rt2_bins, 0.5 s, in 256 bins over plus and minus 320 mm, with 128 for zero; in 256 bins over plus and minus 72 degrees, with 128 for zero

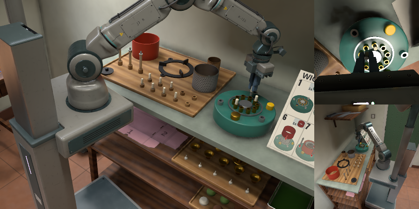R 565 -383 141, 0 0 -100, -37 -93 0, 10. Base. Camera -450 -823 786, 59 55 -59, 71 -71 4

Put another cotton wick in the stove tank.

0 128 128 126 128 128 128 240 128 128 128
